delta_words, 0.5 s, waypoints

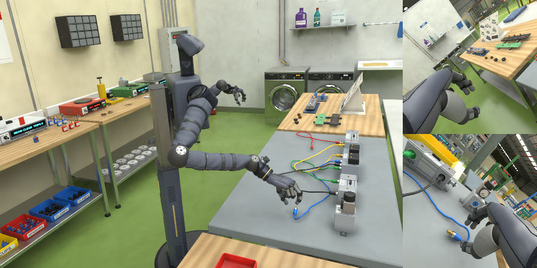R 314 718 1146, 26 95 -19, 83 -32 -45, 31, tips 14 23 124, 23 70 126, 6 70 125, -10 40 66, -21 39 60. L 235 535 2154, 28 94 22, -67 35 -66, 33, tips 15 -23 124, 23 -71 125, 6 -70 126, -10 -40 66, -21 -39 59. Base. Camera 778, -3 33 94, 100 8 0

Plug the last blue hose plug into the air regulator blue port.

R right 2 down 7 away 1 tipnear 1 ccw 6 tipleft 3 open 1t500500500i500500500m500500500l500500500 L right 0 close 1t500500500i500500500m500500500r500500500l500500499 B500500500
